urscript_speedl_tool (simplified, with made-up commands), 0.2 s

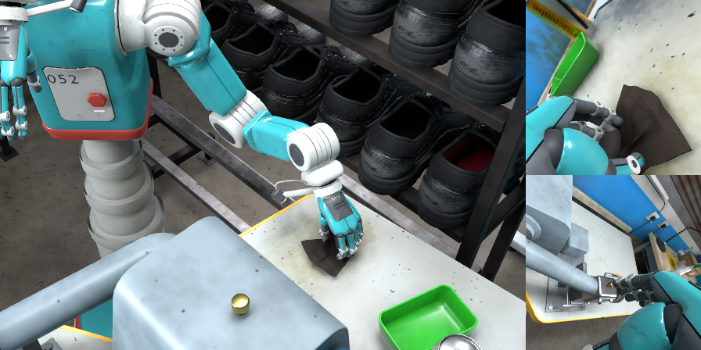R -251 442 524, 0 100 0, 0 0 -100, 63, tips 10 -8 81, 14 69 82, 3 70 83, -8 70 80, -19 69 68. L 115 780 599, 1 100 -1, -56 2 83, 27, tips 11 -12 82, 14 -50 83, 3 -47 82, -8 -44 80, -18 -46 72. Camera 1550, 0 72 69, 100 -1 0

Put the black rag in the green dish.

right: speedl(in_tool([0.000, 0.000, 0.000, 0.00, 0.00, 0.00]), a=5)
right: rq_move(0)
right: set_thumb([0.000, 0.000, 0.000])
right: set_index([0.000, 0.000, 0.000])
right: set_middle([0.000, 0.000, 0.000])
right: set_ring([0.000, 0.000, 0.000])
right: set_little([0.000, 0.000, 0.000])
left: speedl(in_tool([-0.057, -0.067, 0.001, 0.00, 0.00, 0.00]), a=5)
left: rq_move(145)
left: set_thumb([0.000, 0.000, 0.000])
left: set_index([0.000, 0.000, 0.000])
left: set_middle([0.000, 0.000, 0.000])
left: set_ring([0.000, 0.000, 0.000])
left: set_little([0.000, 0.000, 0.000])
